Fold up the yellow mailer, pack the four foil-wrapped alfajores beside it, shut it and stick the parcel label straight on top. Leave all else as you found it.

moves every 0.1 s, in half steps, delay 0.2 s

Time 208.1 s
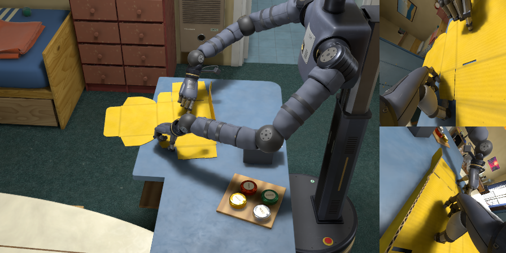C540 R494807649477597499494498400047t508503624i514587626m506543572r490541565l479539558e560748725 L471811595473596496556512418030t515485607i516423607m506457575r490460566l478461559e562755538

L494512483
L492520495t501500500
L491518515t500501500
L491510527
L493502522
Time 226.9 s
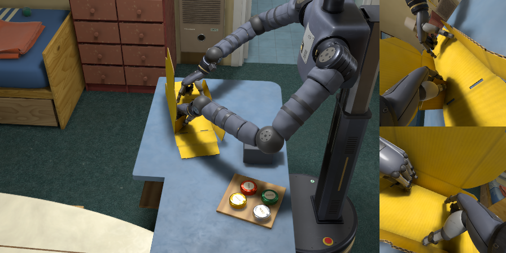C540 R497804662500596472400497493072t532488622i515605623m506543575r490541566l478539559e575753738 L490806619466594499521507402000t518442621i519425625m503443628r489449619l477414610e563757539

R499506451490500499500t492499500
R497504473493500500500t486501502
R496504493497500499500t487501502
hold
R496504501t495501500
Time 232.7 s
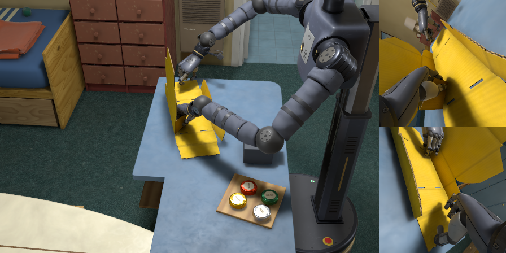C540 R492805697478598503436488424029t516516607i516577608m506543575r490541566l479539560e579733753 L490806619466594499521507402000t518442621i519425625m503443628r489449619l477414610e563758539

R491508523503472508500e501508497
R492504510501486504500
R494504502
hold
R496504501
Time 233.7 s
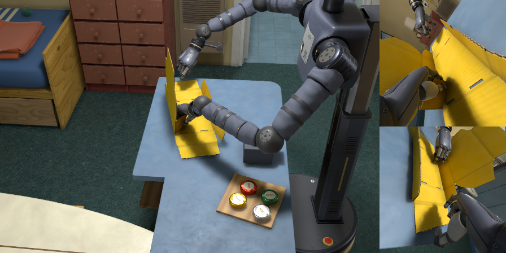C540 R491798703472596500456487411039t515510615i515586618m506544575r490541566l479539560e581732754 L490806619466594500521507402000t518442621i519425625m503443628r489449619l477414610e563758539

R531466449492520491500t500499501
R540484436488526489500 L507548496
R541490431486530490500
R540496426486532490500 L508550497
R532502422488532489500
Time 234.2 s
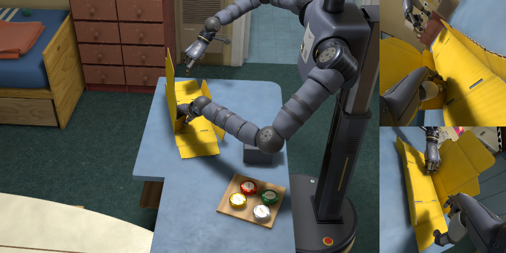C540 R501785691478598498441485421042t515508619i515586620m506544575r490541566l479539560e584724759 L490806619465594500521507402000t518442621i519425625m503443628r489449619l477414610e563758539

R523504418489534490500 L509552496
R515506416491534494500
R510510417492534495500 L509554496
R508514416494534494500e455556446 L509556496
R506524425494528494500
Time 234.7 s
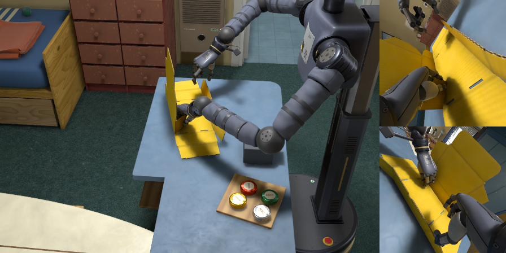C540 R510785668483598494419483444042t515507618i515586620m506544575r490541566l479539560e581733754 L490806619465594500521508402000t518442621i519425625m503443628r489449619l476414610e563758539

R505546437496514498500 L509558496
R493548457499506498500
R471524478
R454506492
R449506495
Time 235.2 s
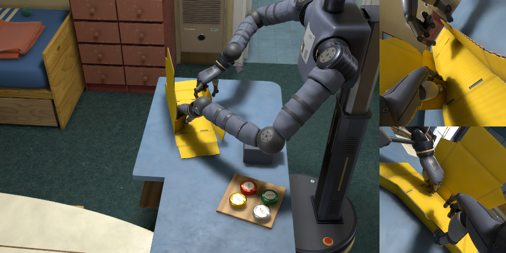C540 R512793652485599493410483460042t515507618i515586620m506544575r490541566l479539560e573747741 L490806619465594500521508402000t519442621i519426625m503443628r489449619l476414610e563758539

R451516494
R453526495
R465526497
R478516500
hold
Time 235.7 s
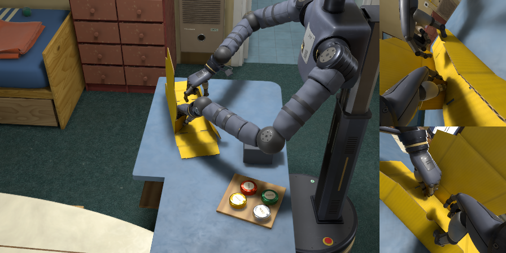C540 R501795650485599493410484459042t515507618i515586620m506544575r490541566l479539560e568748735 L490806619465594500521508403000t519442621i519426625m503443628r489449619l476414610e563758539

hold
R480510499
R466514496
R462522496e486498485
R467528497t500501500
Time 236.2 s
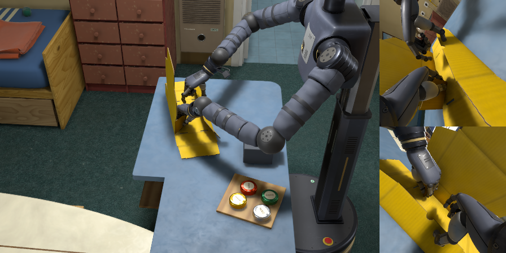C540 R498797649485599493410484459043t515507618i515586620m506544575r490541566l479539560e567748734 L490806619465594500521508403000t518442621i519426625m503443628r489449619l476414610e563758539

R473534499
R478544500t499505499
R481544500t499507499
Rt499508499
Rt499509499
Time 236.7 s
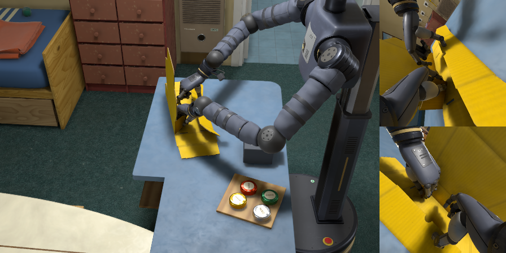C540 R494799648486599494410485459048t516502618i515586620m506544575r490541566l479539560e564748730 L490806619464593500521508403000t518442621i519426625m503443628r489449619l476414610e563758539

Rt498510499 L509558496
Rt498511499
Rt498512499 L508558497
Rt498512499
Rt498513499
hold
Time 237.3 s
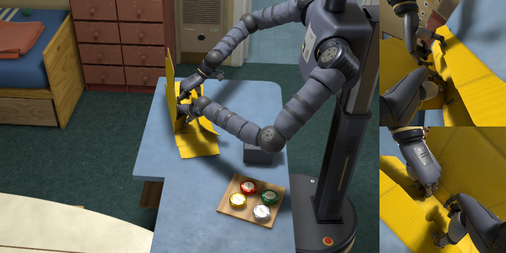C540 R495799649488599495410487459046t516504618i515586620m506544575r490541566l479539560e563747730 L490806619464593500521508403000t518442621i519426625m503443628r489449619l476414610e563758539

Rt498513498
Rt498514498
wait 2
Rt497514497
hold
Rt497515497
hold
Rt498515496
R477538501
hold
R478536500t497515496
R484524501
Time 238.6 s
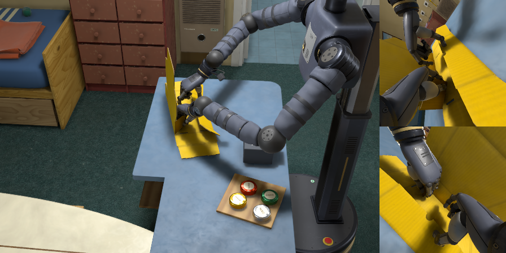C540 R495799649488599495410487459043t515506619i515586620m506544575r490541566l479539560e563747730 L490806619464593500521508403000t518442621i519426625m503443628r489449619l476414610e563758539

R488510500
R491496501
R494486502
R489486502t498505498
R483492499t499499500
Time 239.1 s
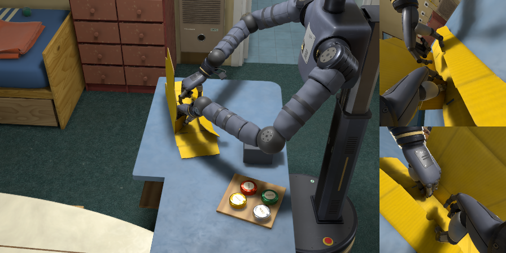C540 R496797649486599494410485459032t514517616i515586620m506544575r490541566l479539560e564748731 L490806619465594500521508403000t518442621i519426625m503443628r489449619l476414610e563758539

R477508498t500495501
R476522499t501491503
R477530498t502491503 L509558496
R480532499t502493502
R482534498 L509558496
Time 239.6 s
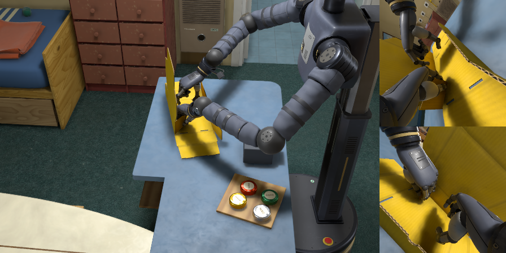C540 R493797649485599493410483459037t513513617i515586620m506544575r490541566l479539560e564747731 L490806619465594500521508403000t519442621i519426625m503443628r489449619l476414610e564758539

R483532496t501498500
R487522499
Rt500499500
L509558496
hold
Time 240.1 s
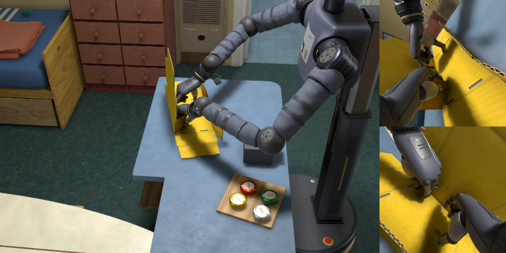C540 R490803648485599493410483459042t515508618i515586620m506544575r490541566l479539560e564750728 L490806619465594500521508403000t518442621i519426625m503443628r489449619l476414610e564758539

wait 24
R491506501
R489508502
R487510502
R488510500
hold
hold
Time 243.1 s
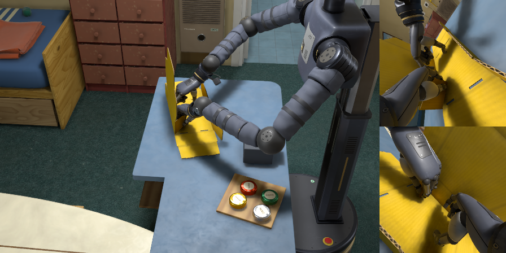C540 R490804648485599493410483459042t515507618i515586620m506544575r490541566l479539560e564750728 L490806619465594500521508403000t518442621i519426625m503443628r489449619l476414610e564758539

R499464510t500498504i500503505e496476519
R508424519t500497505e495456537
R511416531500502500500i500502503
R514434543500506500500
R517462566500512500500
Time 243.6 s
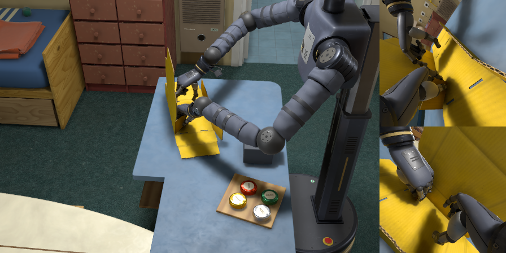C540 R492793651484599493410483460047t515505623i515590624m506544575r490541566l479539560e563746731 L490806619465594501521508403000t518442621i519426625m503443628r489449619l476414610e564758539

R522488586498518501500
R524502596498520501500
R524504599500520500500e563476559
R523504597500520500500e562470555
R520512590498520501500
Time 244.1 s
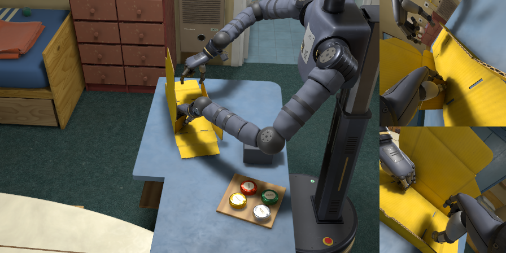C540 R499785672481598495406481473047t515504624i515589624m506544575r490541566l479539560e574740746 L490806619465594500521508403000t518442621i519426625m503443628r489449619l476414610e564758539

R510546556500512500500
R498580518
R488588500
R479576497
R465548497499500498500
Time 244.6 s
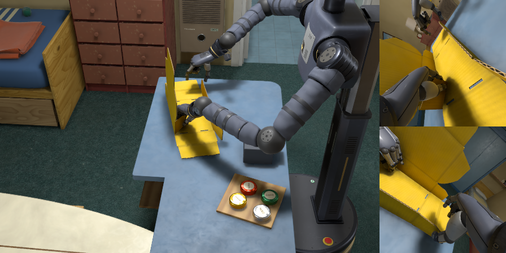C540 R504795687480598497403480484047t515504624i515589624m506544575r490541566l479539560e586738755 L490806619465594500521508403000t518442621i519426625m503443628r489449619l476414610e564758539

R452522496496500498500
R445508488488498493500e465496482
R449508483483498489500t499500500
R465506490488498493500
Rt498501500
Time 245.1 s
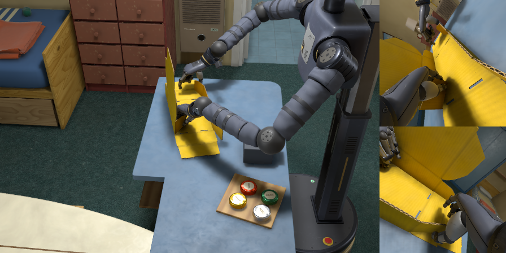C540 R494803685483598491403482484048t515504623i515589624m506544575r490541566l479539560e581743750 L490806619465594501521508403000t518442621i519426625m503443628r489449619l476414610e564758539

R491504501t499502500
hold
hold
Rt500502499
R488506489496500493500t500494501i500507502 L509556496
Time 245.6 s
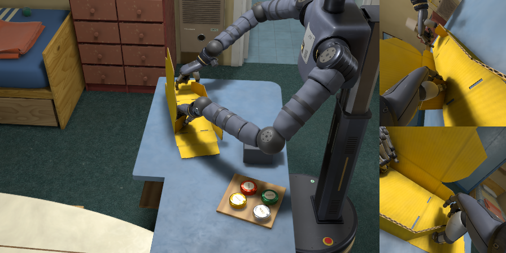C540 R492803683485598488403483484048t514503623i515589624m506544575r490541566l479539560e579742748 L490806619465594501521508403000t518442621i519426625m503443628r489449619l476414610e564758539

R476510468492500484500t500492501 L509552496
R476514449489498479500t501492501 L507550496
R488512438488498482500t503495501i500501500 L507546496
R502510437487500484500 L507542496
R505510437487500484500t504498500 L507540496
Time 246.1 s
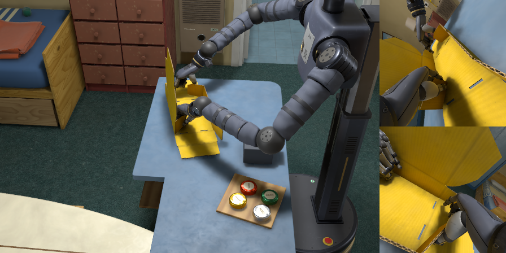C540 R490804675496598481402493484059t512496624i515596626m506544575r490541566l479539560e573743744 L490806619465594500521508402000t519442621i519425625m503443628r489449619l476414610e563758539

R500508467492500488500t505499500 L507538496
R491500515505500497500t505500500e493484504
R487494554516500502500t504500500
R486492566518500502500t502500499
R487492564518500502500t500501499
